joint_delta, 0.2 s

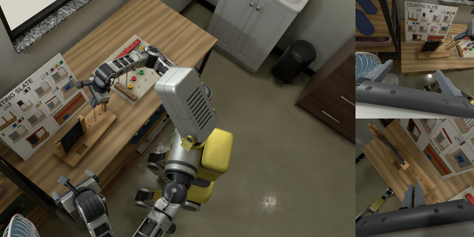R joints 85 30 -63 98 -98 98 20, 483 -77 1036, 21 21 -95, 70 -71 0, 5. L joints 80 74 -30 113 -75 97 7, 397 302 1186, 52 -37 -77, -58 -81 0, 110. Torso joints 378. Base. Camera 177 506 2232, -5 -47 -88, -95 -25 18

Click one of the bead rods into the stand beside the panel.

R495461485439482473441495 L500500500500501500500500 B500500500
